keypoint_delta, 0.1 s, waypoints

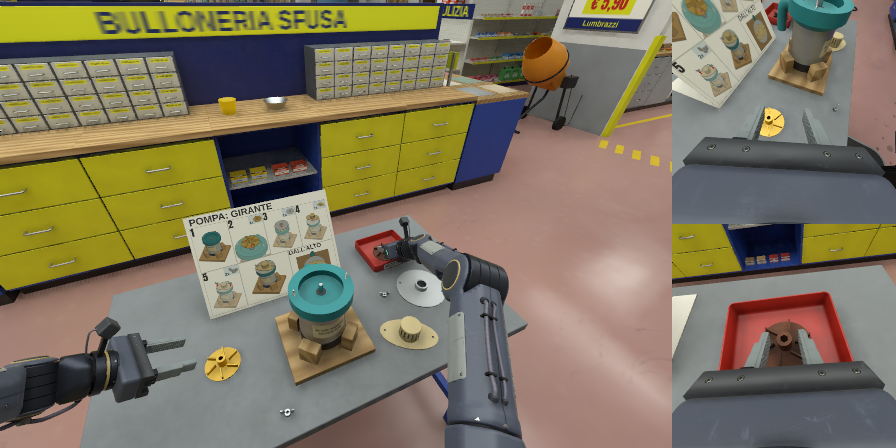R 182 704 804, -32 60 73, 92 1 40, 40. L -313 575 326, 63 55 55, 66 -1 -75, 55. Camera 739, 0 60 80, 100 0 0

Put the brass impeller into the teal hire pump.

R500500500500499500500499500 L509536492484503528468502511
